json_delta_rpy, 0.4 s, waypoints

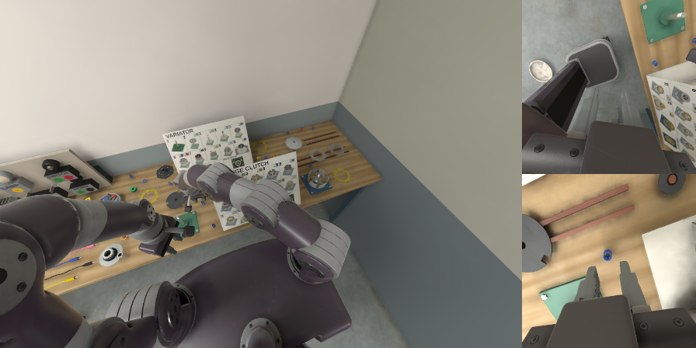R 512 116 927, 14 -3 -99, -17 -99 0, 30. L 241 178 1158, -1 0 -100, 85 -53 -1, 29. Base. Camera 10 -23 1754, 54 -20 -82, -34 -94 0

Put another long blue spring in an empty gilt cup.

{"right": {"position": {"x": 7.5, "y": 1.5, "z": -49.3}, "rotation": {"roll": 0.2, "pitch": -0.5, "yaw": 0.0}}, "left": {"position": {"x": -0.2, "y": 0.0, "z": 0.0}, "rotation": {"roll": 0.1, "pitch": 0.0, "yaw": 0.0}}, "base": {"forward": 0.0, "left": -0.1, "turn_left": 0.0}}
